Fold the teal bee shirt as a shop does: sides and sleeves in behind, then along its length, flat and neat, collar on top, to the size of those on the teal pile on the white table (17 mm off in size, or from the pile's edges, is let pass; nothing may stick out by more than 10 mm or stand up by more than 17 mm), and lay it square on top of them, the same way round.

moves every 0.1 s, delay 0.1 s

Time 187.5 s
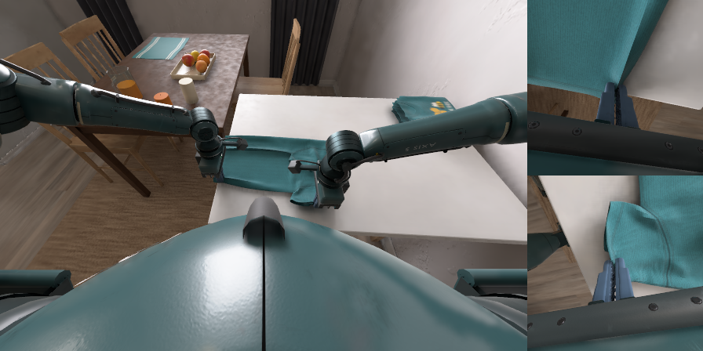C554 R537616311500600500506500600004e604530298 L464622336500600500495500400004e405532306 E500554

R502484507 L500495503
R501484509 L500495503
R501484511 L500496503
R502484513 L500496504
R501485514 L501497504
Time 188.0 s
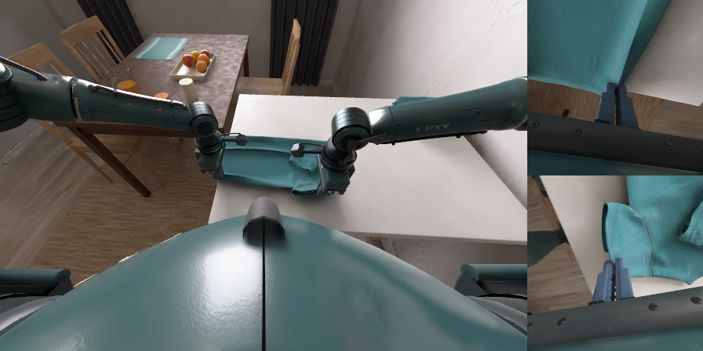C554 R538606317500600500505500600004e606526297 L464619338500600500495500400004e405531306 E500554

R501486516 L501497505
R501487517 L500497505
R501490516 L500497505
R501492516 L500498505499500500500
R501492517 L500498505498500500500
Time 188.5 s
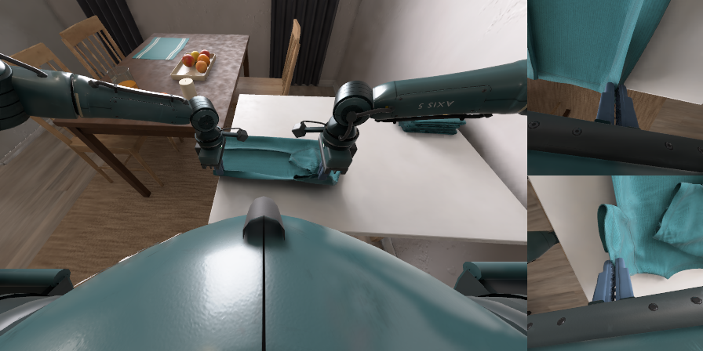C554 R538600324500600500505500600004e605524297 L465618340500600500495500400004e406530306 E500554

R501493518 L500499506498500500500
R501494519 L501499506498500500500
R502495519 L501498507497500500500
R502495519 L500498507497500500500
R501496520e492496505 L500499507497500500500
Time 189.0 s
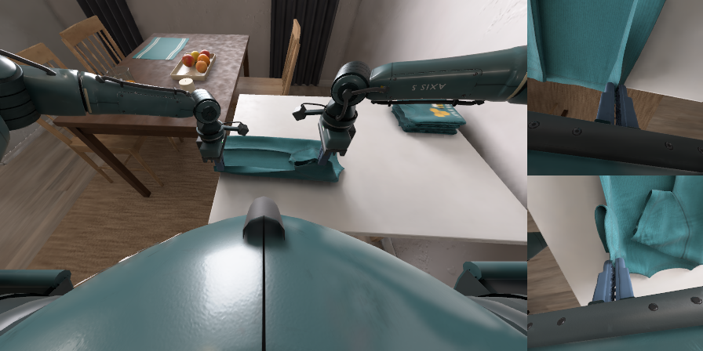C554 R539597335500600500506500600004e602523299 L465617344500600495495495400004e408532307 E500554

R501498520 L500500507497500501500
R501499520 L500500506498500501500
R501500519 L500500506498500500500
R501502519499500500500 L500501506497500500500
R501505519 L500501506497500500500
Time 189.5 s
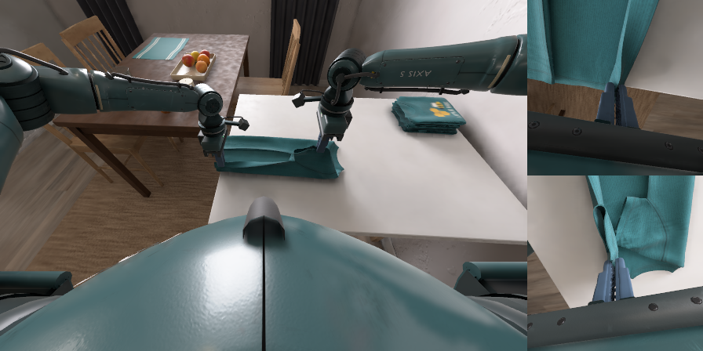C554 R540596345500600499505501600004e599523302 L465616347500600490495490401004e411533309 E500554

R501507519499500500500 L501502506497500500500
R501508518499500500500 L500502505
R501509518498500500500 L500502505498500500500
R501510518 L500503505497500500500
R501510516499500500500 L500503505497500501500
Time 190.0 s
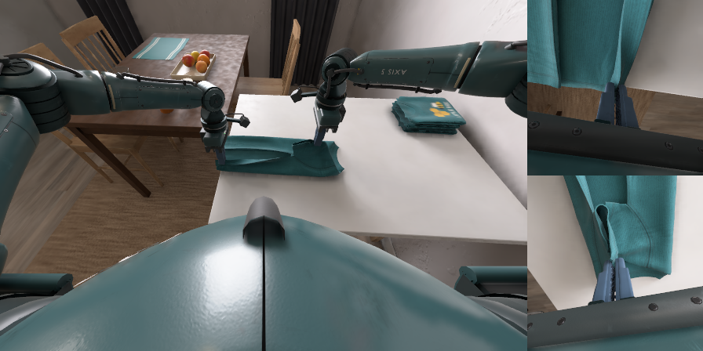C554 R540601356500600496506504600004e591528307 L465618350500599484495484401004e415536310 E500554

R501510515499500500500 L501502505497500501500
R501511514499500500500 L501502504497500500500
R501513514 L500503504498500500500
R501514513499500500500 L500504504498500500500
R501515513 L500503504497500500500
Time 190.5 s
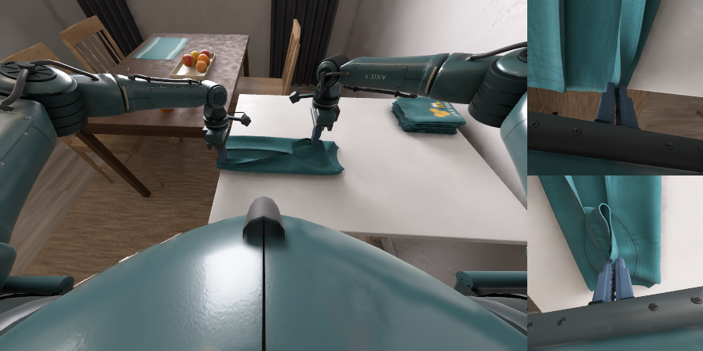C554 R541607364500600493506507600004e585533310 L465619353499598479495479402004e419538312 E500554

R501516512499500500500 L500503504497500500500
R501516511 L500504504498500501500
R501515509 L500504503498500501500
R500512506499500500500 L500502502498500500500
R500508504 L500501501
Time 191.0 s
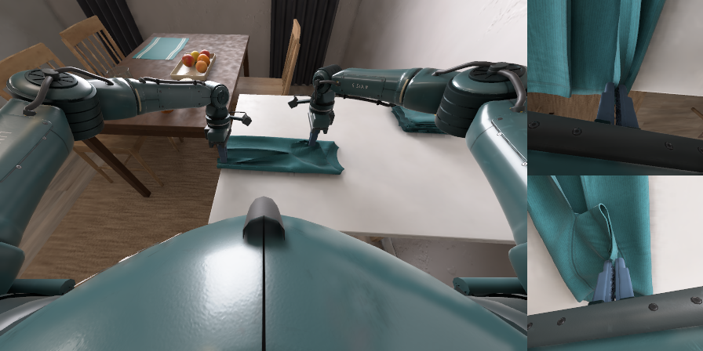C554 R541615370499600491506509599004e578539312 L465621354499597475495475403004e423541313 E500554

R500504502 L500501501
hold
hold
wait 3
R500497498 L499499499
R500493496501500500500 L499498498501500500500
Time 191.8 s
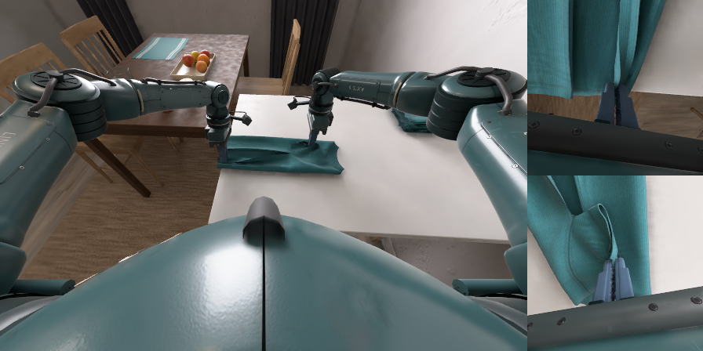C554 R541616370499600491506509599004e577540312 L466621355499597475495475403004e423541313 E500554

R500489493 L500497497503500500500
R499486490501500500500 L500496495503500500500
R499484487502500500500 L500496495504500500500
R499483486 L499496495504500500500e490489497
R499484486501500500500 L500496494504500499500
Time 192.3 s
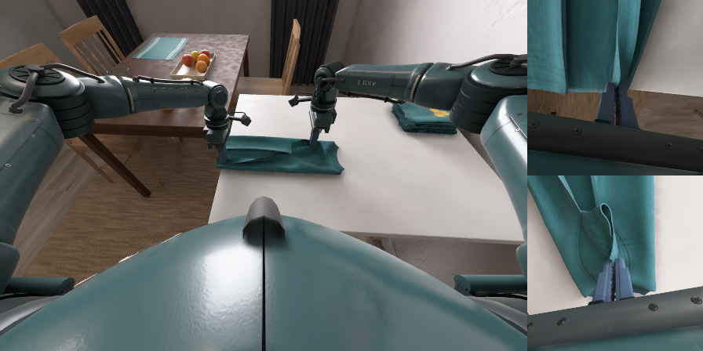C554 R541610366500600494506506600004e584535310 L465620353499598479495479402004e419539312 E500554

R499486486502500500500 L500496494504500499500
R499488485502500500500e513486493 L500497494504500500500
R499490484501500500500 L499497494504500500500
R499492484501500500500 L500498494504500500500
R499495484502500500500 L500500494504500500500
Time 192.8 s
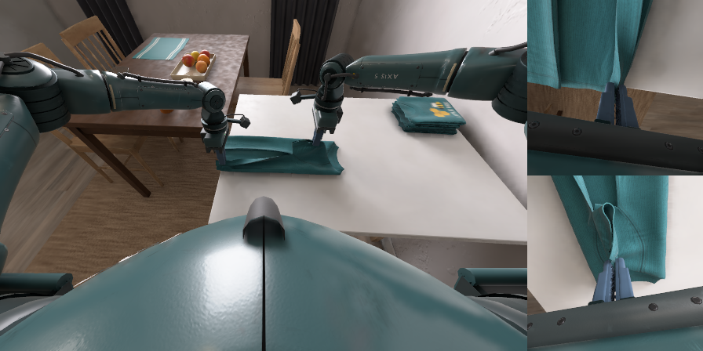C554 R540603358500600498506502600004e591528307 L465618350499599487495487401004e414534310 E500554

R499497483 L500500494503500499500
R499498480 L500500493502500499500
R498499478 L500500492502500500500
R499499476 L500500492502500500500
R499499475 L499501492502500500500
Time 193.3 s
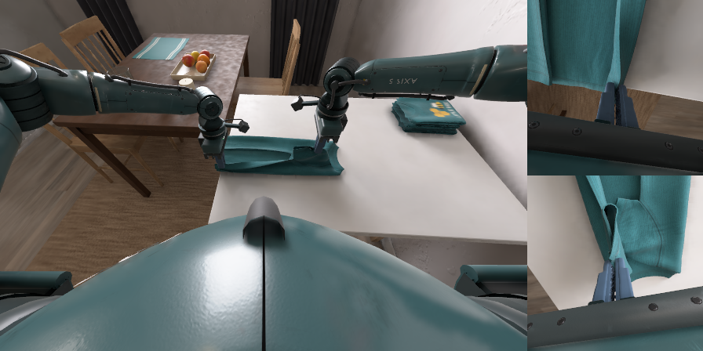C554 R540601346500600500506500600004e598525302 L465618345500600493495493400004e409532308 E500554

R498499475 L499501492502500500500
R498499476 L500501492502500500500
R499499477 L500501493502500500500
R499500480 L500501494
R499500484e502494497 L500501495502500500500
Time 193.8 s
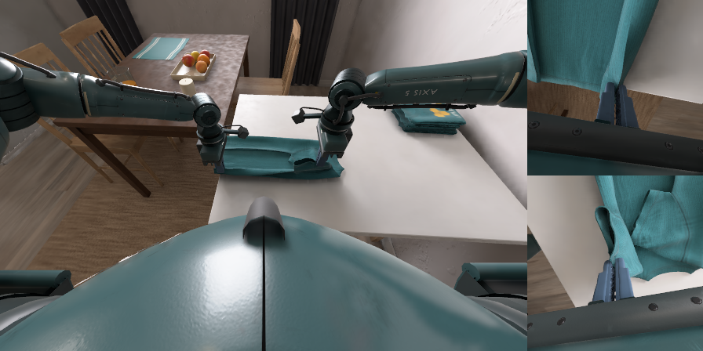C554 R539601333500600500506500600004e603524299 L465618341500600497495497400004e407532307 E500554

R499500489e501494498 L500501497
R500500494e501500499
R501501501 L500500500499500500500
R501501507 L500500501497500500500
R500502514 L500500503497500500500
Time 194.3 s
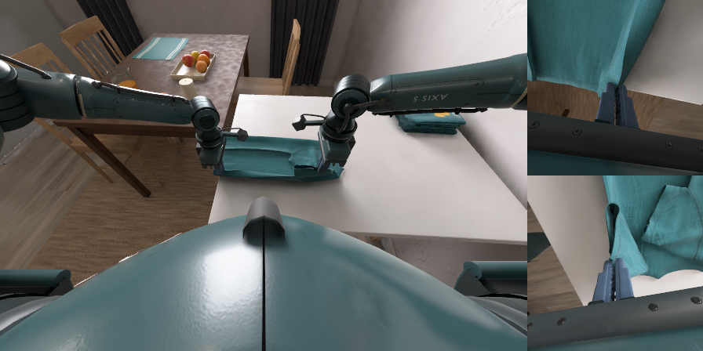C554 R539601330500600500506500600004e603523298 L465618340500600498495498400004e406532307 E500554

R501504519 L500500505496500500500
R501505522 L500501506496500500500
R501505524 L501501506496500500500
R501505524 L500501506496500500500
R502506523 L500500506497500500500
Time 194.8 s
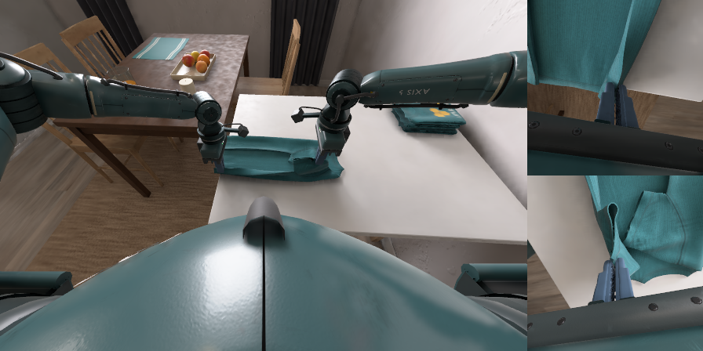C554 R539603341500600500506500600004e599526302 L465619343500600490495490401004e409534308 E500554

R502506522 L500500506497500500500e507500503
R501507520499500500500 L500500506496500501500
R501508517498500500500 L500501505496500501500
R501509516497500500500 L500502505497500500500
R501510515496500500500 L500502505497500500500
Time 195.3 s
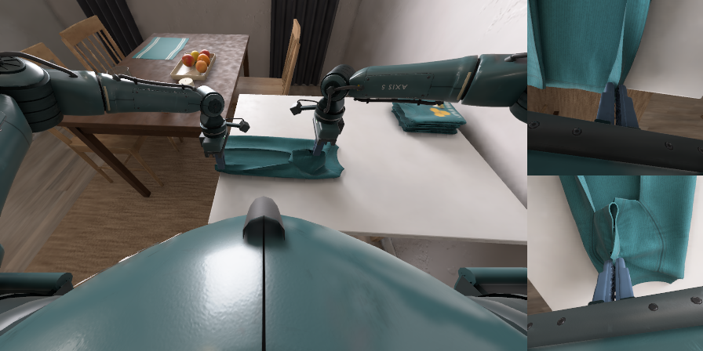C554 R540607352500600497506503600004e593530306 L465619346499599483495483402004e413535310 E500554

R501512515496500500500 L501503504497500500500
R501514515497500500500 L500503504497500500500
R501514514497500500500 L500503504496500500500
R501513513496500500500 L500504504496500501500
R500513511497500500500 L500504504497500501500
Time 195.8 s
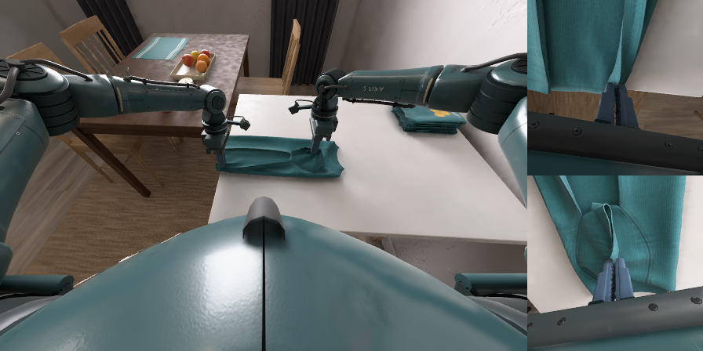C554 R540613360500599490506510599004e585537310 L465620348499597477495477403004e418538311 E500554

R500511509498500500500 L500503503
R500508506 L500502502499500500500
R500504503499500500500
hold
hold
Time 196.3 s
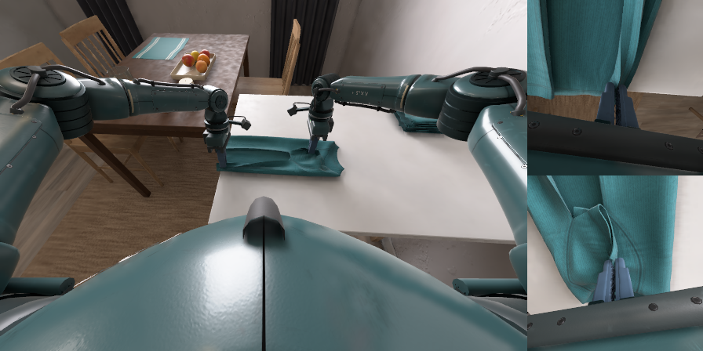C554 R541618363500599486506514599004e580540311 L465621350499597474495474404004e419539312 E500554

hold
hold
R501501501 L500500501501500500500
R501502503501500500500 L500501501502500500500
R501504504 L500501502503500500500
R501504505502500500510 L500501502504500500496
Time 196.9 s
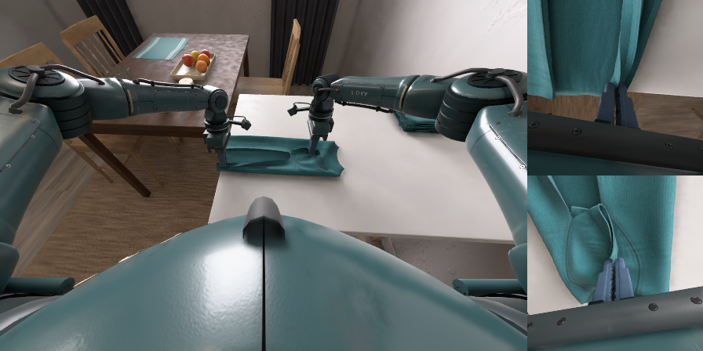C554 R541618364500599487506513599004e580540311 L465621350499597476495476403004e419539312 E500554

R501503505503500500503 L500501502506500499497
R501502503504500500503 L500500502506500499508
R501502502504500500500 L500500502506500500500
R500501501505500500510 L500500501506500500507
R500500501505500500500 L500500501506500500500
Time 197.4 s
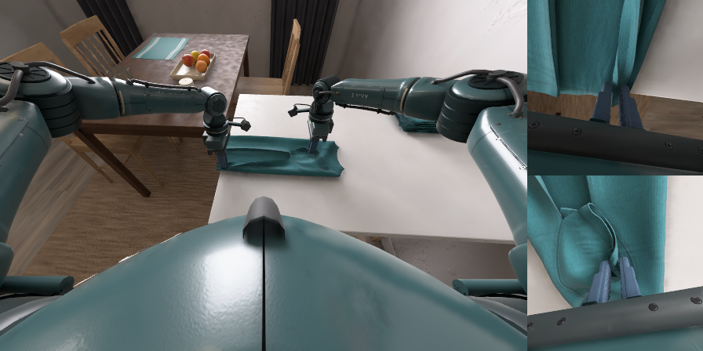C554 R541620366499600493506507600018e582540311 L465622351499599487495487401015e415537311 E500554

R500500501504500500505 L500500501505500499503e496493499
R500501500503500499500 L500500501504500499500
R500500500502500499500 L500500501503500500500
R500500500 L500500500
R501500500501500500500
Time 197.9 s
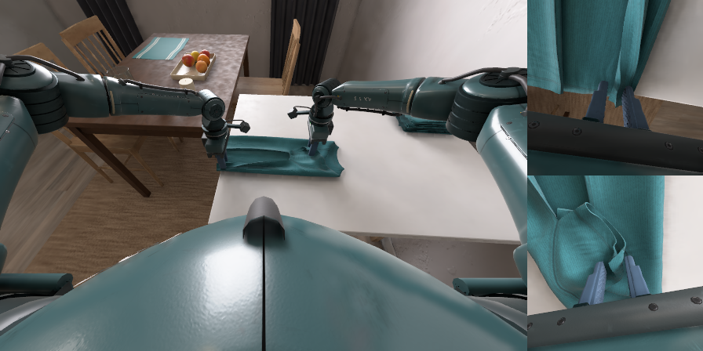C554 R541620366500600499506501600028e584539310 L465622351500600495494495400021e414535310 E500554

hold
hold
R500500502 L500500501
R500500504 L500500503
R500501506 L500501505501500500500
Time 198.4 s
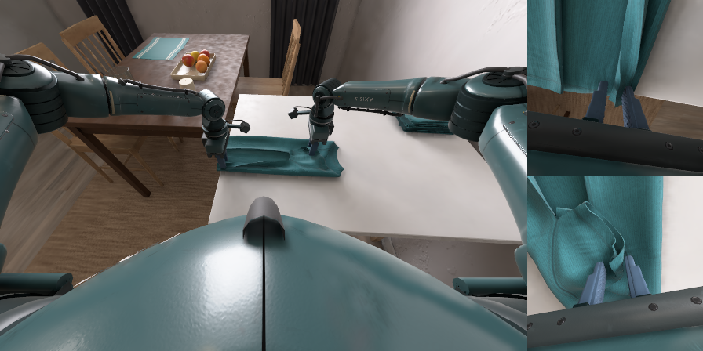C554 R541620367500600500506500600028e583539310 L465622352500600495495495400021e414535310 E500554

R501501508501500500500 L500501506
R501500509 L501500507501500500500
R501500509502500500500 L501500508501500500500
R501500509 L501500508501500500500
R501500510501500500500 L500500508502500500500
